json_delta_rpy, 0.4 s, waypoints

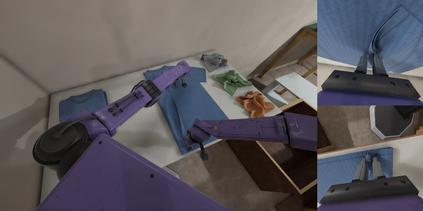R 340 -35 824, 0 -1 -100, -77 64 0, 20. L 734 258 825, 33 41 -85, -78 63 0, 20. Base. Head 29 57. Camera 111 33 1471, 47 26 -84, 48 -88 0

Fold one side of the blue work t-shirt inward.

{"right": {"position": {"x": 11.5, "y": -8.6, "z": -1.2}, "grip": 0.32}, "left": {"position": {"x": 0.8, "y": 0.5, "z": 3.0}, "rotation": {"roll": 0.0, "pitch": 0.1, "yaw": 0.0}, "grip": 0.32}}
